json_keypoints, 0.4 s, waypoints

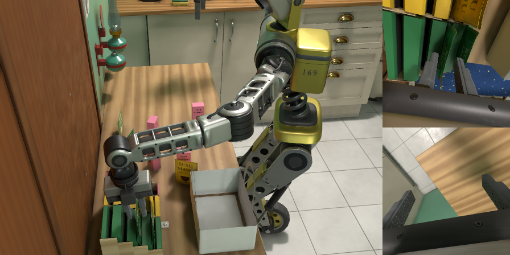R 380 -349 308, 0 0 -100, 0 100 0, 110. L 355 642 139, -11 -5 -99, -94 -30 12, 27. Base. Camera 61 1336 949, 17 -79 -59, -98 -21 0
{"right": {"points": [380.6, -348.7, 428.3, 380.2, -413.9, 308.4, 380.3, -283.9, 308.2]}, "left": {"points": [368.5, 648.6, 258.5, 332.7, 635.3, 142.3, 377.0, 649.5, 136.5]}, "base": [0.0, 0.0, 0.000]}

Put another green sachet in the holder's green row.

{"right": {"points": [380.6, -348.7, 428.1, 380.3, -413.8, 308.2, 380.3, -283.8, 308.1]}, "left": {"points": [392.6, 565.9, 302.9, 358.8, 556.8, 185.8, 404.1, 567.7, 181.2]}, "base": [-0.1, 0.0, 0.000]}
